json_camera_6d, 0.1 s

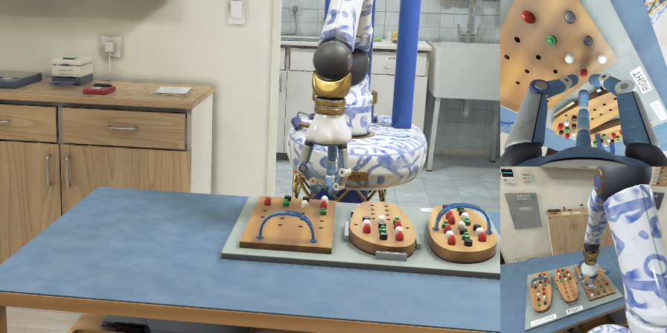R 151 40 1534, -3 97 23, 98 -1 19, 21, tips 0 -18 146, 16 9 146, -16 9 146. Base. Camera 1269, 3 -97 -24
{"arm": {"position": [0.151, 0.040, 1.534], "rotation": [-0.187, -0.229, 0.955, 0.982, -0.012, 0.189], "gripper": 0.021, "thumb": [0.000, -0.018, 0.146], "index": [0.016, 0.009, 0.146], "middle": [-0.016, 0.009, 0.146]}, "base": [0.000, 0.000, 0.000]}

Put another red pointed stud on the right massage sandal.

{"arm": {"position": [0.150, 0.045, 1.537], "rotation": [-0.181, -0.229, 0.956, 0.983, -0.015, 0.182], "gripper": 0.021, "thumb": [0.000, -0.018, 0.146], "index": [0.016, 0.009, 0.146], "middle": [-0.016, 0.009, 0.146]}, "base": [0.000, 0.000, 0.000]}
